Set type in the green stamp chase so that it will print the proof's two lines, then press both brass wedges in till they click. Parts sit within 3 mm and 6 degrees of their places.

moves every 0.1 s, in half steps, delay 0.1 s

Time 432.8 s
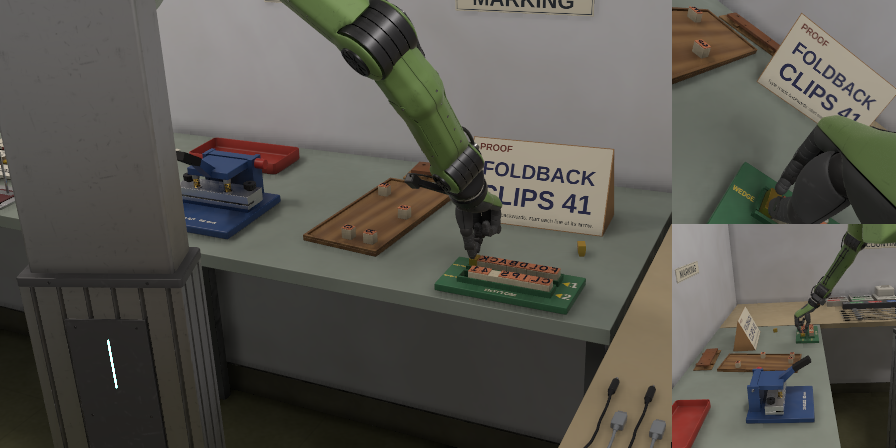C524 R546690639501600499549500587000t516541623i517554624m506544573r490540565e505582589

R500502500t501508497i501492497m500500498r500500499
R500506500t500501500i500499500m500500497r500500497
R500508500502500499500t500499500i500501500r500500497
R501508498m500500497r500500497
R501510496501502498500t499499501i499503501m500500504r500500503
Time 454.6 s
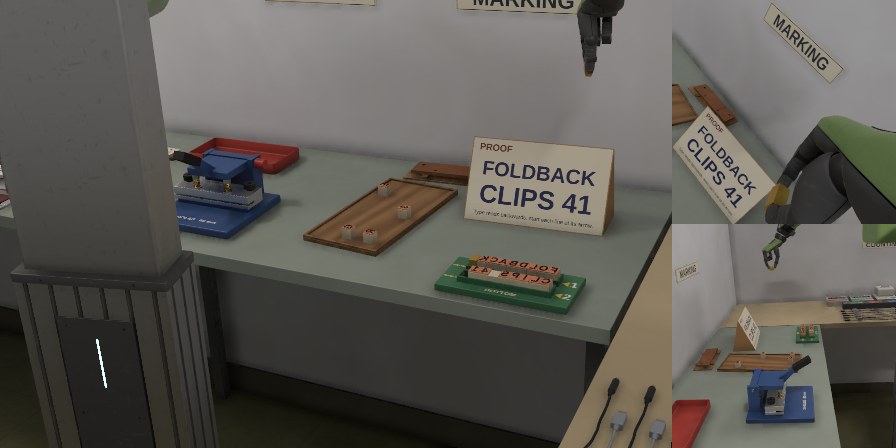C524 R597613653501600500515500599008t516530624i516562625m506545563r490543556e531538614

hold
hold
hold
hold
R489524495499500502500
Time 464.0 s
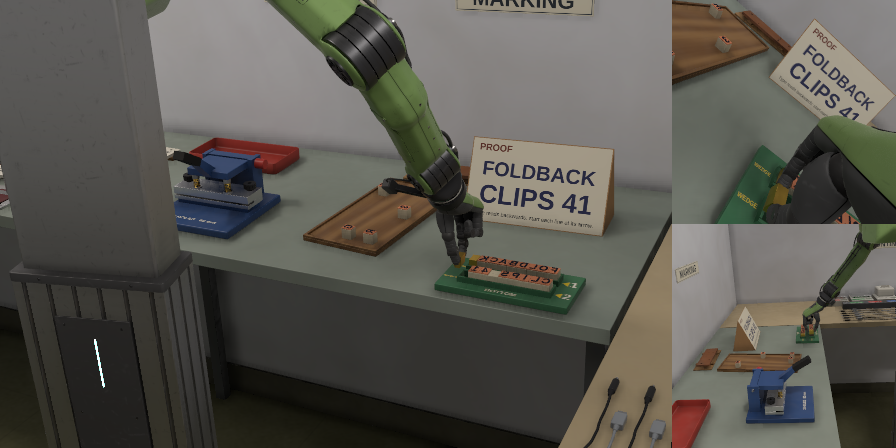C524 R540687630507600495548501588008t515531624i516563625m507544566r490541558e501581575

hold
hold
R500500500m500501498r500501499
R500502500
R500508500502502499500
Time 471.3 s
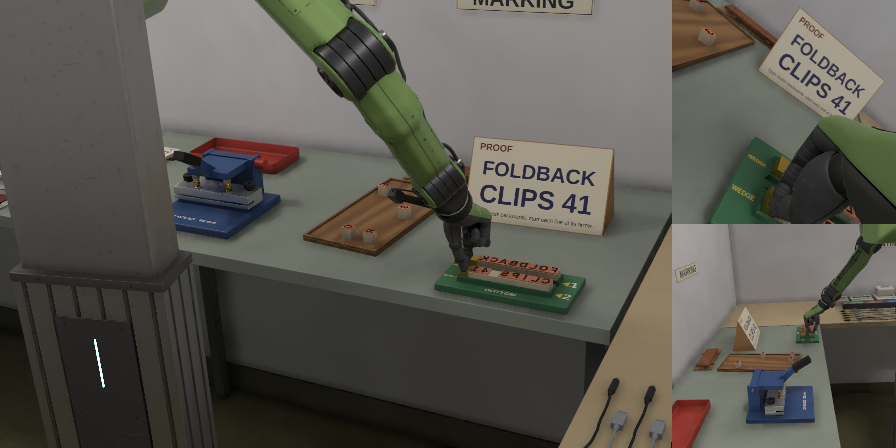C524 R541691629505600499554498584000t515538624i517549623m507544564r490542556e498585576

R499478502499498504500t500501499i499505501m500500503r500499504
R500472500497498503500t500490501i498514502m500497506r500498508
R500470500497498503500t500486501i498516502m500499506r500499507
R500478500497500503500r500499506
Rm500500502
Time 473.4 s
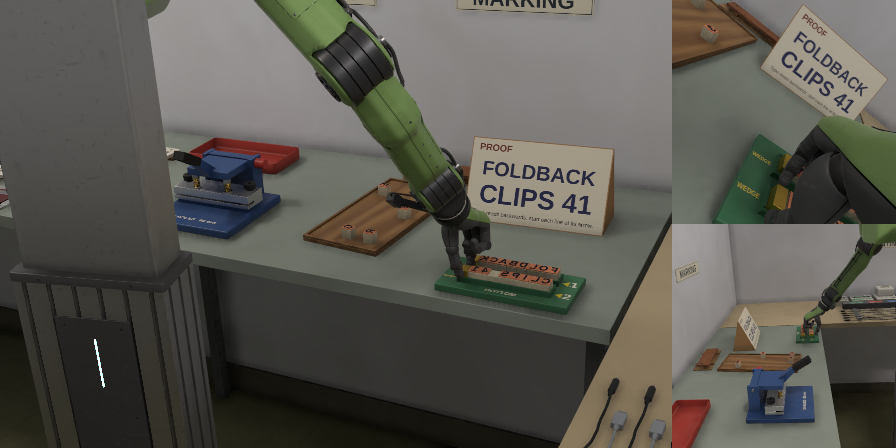C524 R540693629506600499554498584014t515527624i515568626m507543574r490540566e496587577

Rt500504500i500495500
Rt500504500i500495500
Rt500501500i500499500
Rt500501500i500496499m500501499r500500499
Rt500501499m500501498r500500498
R500498500t500503499i500495499m500500497r500500497
R500496500
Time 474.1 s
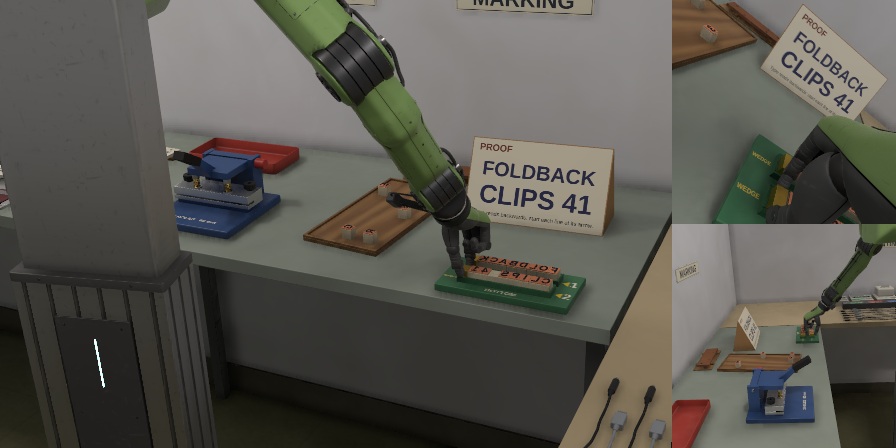C524 R540693629506600499554498584009t515529624i515564626m507544572r490540564e496587577

R500494500
R500494500
Rr500501499
hold
hold
Rt500502500i500498500
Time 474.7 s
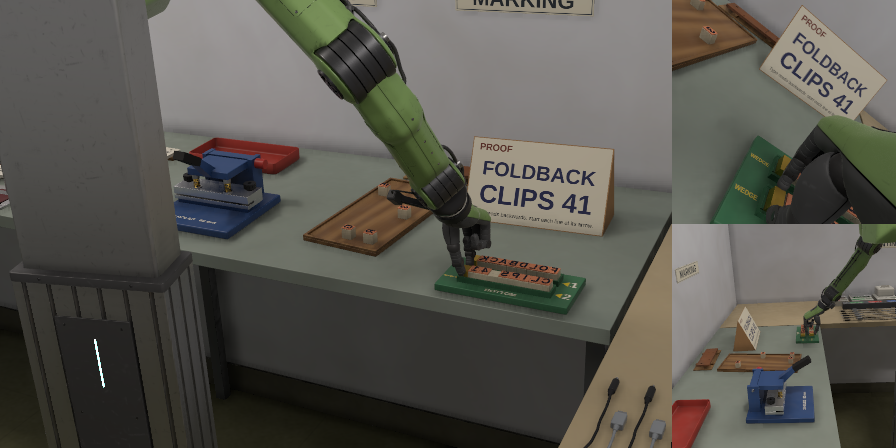C524 R541692629506600499554498584009t515529624i515564626m507543571r490541562e497586576

Rt500499500i500500501
Rt500498500i500501500r500499501
Rt500497500i500503499
Rt500497500i500503499
Rt500499500
Ri500502500m500500502r500500501
Rr500500502
R500490500499500502500t500493500i500507500m500500502r500500502
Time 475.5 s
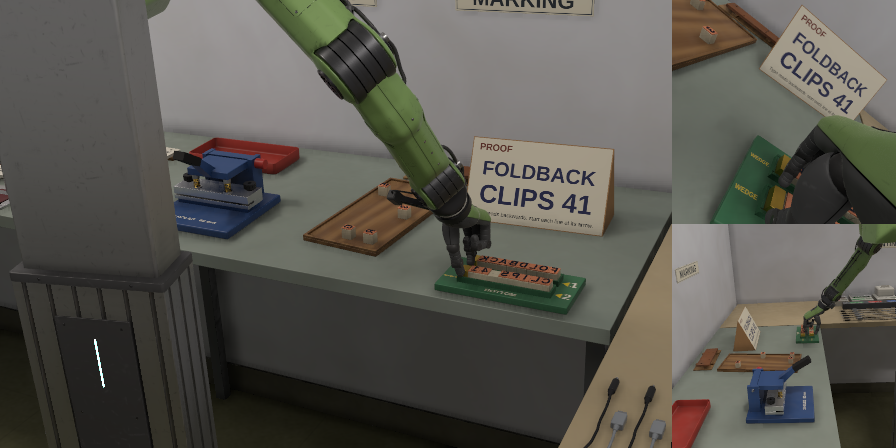C524 R541692629506600499554498584014t515527624i515568626m507543572r490540564e497586576

R500474500500500506500m499500502
R511454499500498508500r500500501
R527438499501496511500
R549428501501494513500
R572422503501492513500
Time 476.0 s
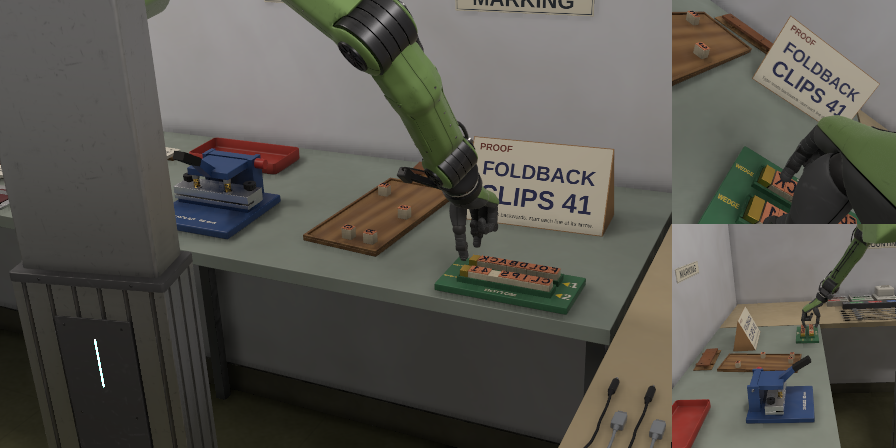C524 R546680629498600499552502585024t515520624i515574626m506543574r490540566e508572577

R581420505500492515500
R581422505496494514500
R569430504494496513500
R553444504494496509500
R534464503495498505500
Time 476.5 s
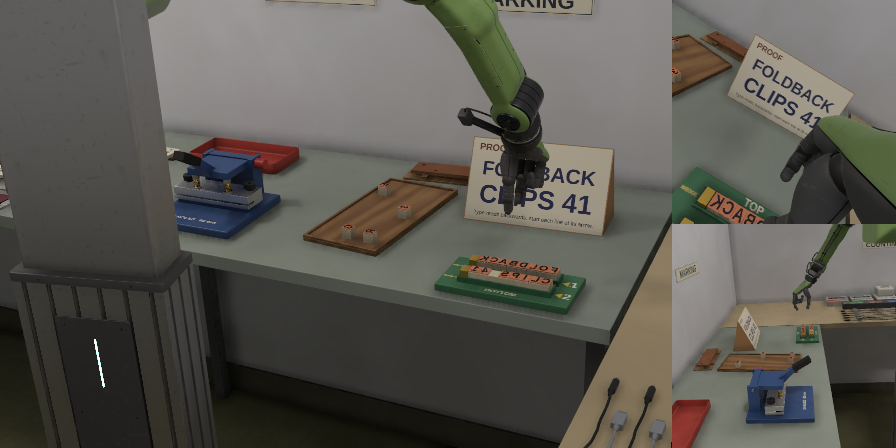C524 R564662630487599495546510588024t515520624i515574626m506543574r490540566e523554591

R514484502
hold
hold
R498500499500500500500
hold
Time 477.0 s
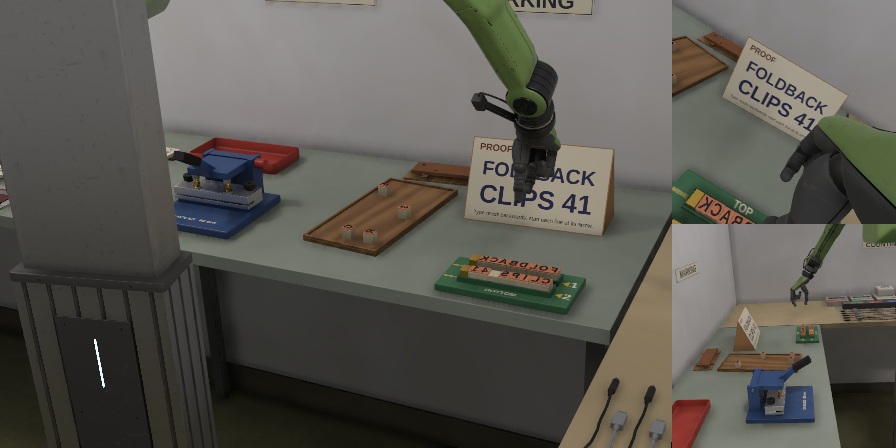C524 R566660630486599494546512588024t515520624i515574626m506543574r490540566e524552592

hold
R500500500
hold
hold
hold
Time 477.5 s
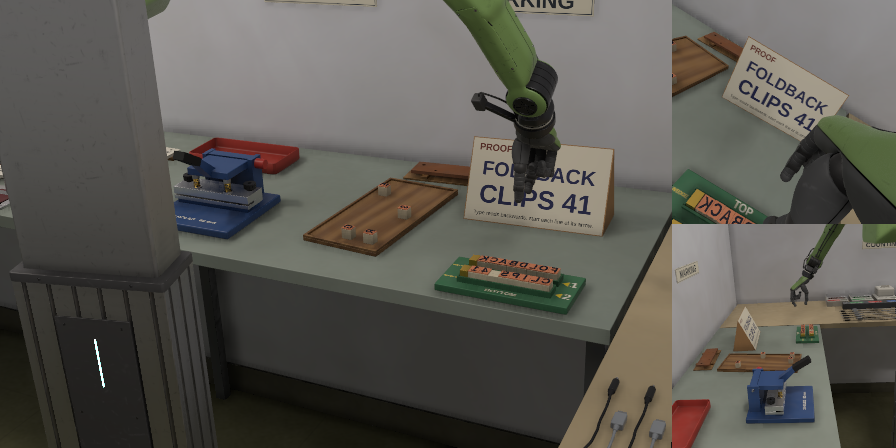C524 R566660630486599494546512588024t515520624i515574626m506543574r490540566e524552592

hold
hold
hold
hold
hold
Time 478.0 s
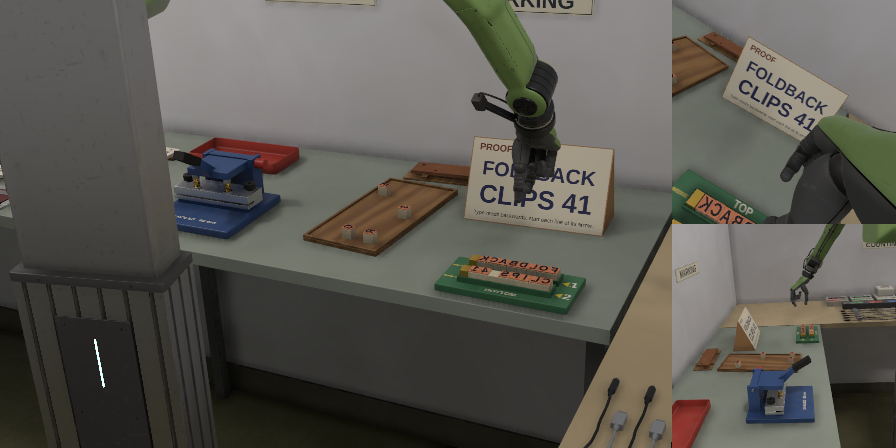C524 R566660630486599494546512588024t515520624i515574626m506543574r490540566e524552592

done
